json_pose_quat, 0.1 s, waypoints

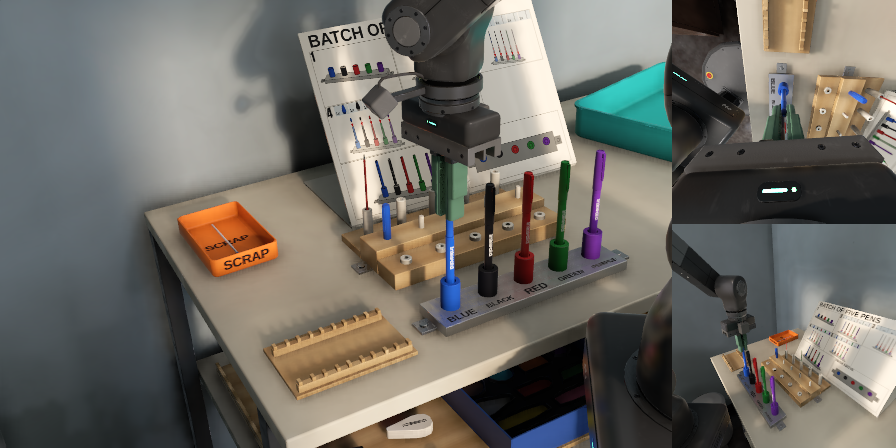R 326 -152 149, 0 0 -100, 72 -69 0, 8. Camera 257 629 550, 22 -85 -47, -97 -21 -7
{"arm": {"position": [0.326, -0.152, 0.149], "rotation": [0.001, -0.920, -0.392, -0.001], "gripper": 0.008}}

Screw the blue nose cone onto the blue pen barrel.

{"arm": {"position": [0.327, -0.151, 0.149], "rotation": [0.000, -0.999, 0.043, 0.002], "gripper": 0.006}}
